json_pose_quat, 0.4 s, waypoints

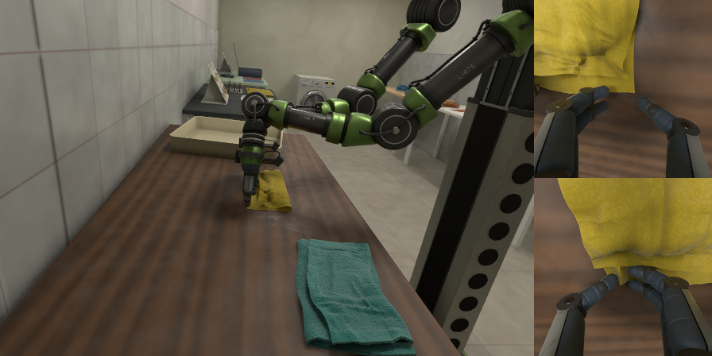R 627 -83 837, -1 4 -100, -10 99 4, 14, tips 0 -15 145, 12 16 146, -12 16 146. L 634 106 860, -1 -14 -99, 7 99 -14, 39, tips 0 28 146, 12 -27 147, -12 -27 147. Base. Camera 658 933 1249, -8 -92 -37, -99 4 10
{"right": {"position": [0.627, -0.083, 0.837], "rotation": [0.002, 0.050, -0.999, -0.018], "gripper": 0.014, "thumb": [0.000, -0.015, 0.145], "index": [0.012, 0.016, 0.146], "middle": [-0.012, 0.016, 0.146]}, "left": {"position": [0.634, 0.106, 0.860], "rotation": [0.003, -0.036, -0.997, 0.071], "gripper": 0.039, "thumb": [0.000, 0.028, 0.146], "index": [0.012, -0.027, 0.147], "middle": [-0.012, -0.027, 0.147]}, "base": [0.000, 0.000, 0.000]}

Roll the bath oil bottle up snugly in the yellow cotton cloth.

{"right": {"position": [0.626, -0.080, 0.835], "rotation": [0.003, 0.050, -0.998, -0.028], "gripper": 0.003, "thumb": [0.000, -0.009, 0.146], "index": [0.012, 0.011, 0.147], "middle": [-0.012, 0.007, 0.147]}, "left": {"thumb": [0.000, 0.029, 0.145]}}
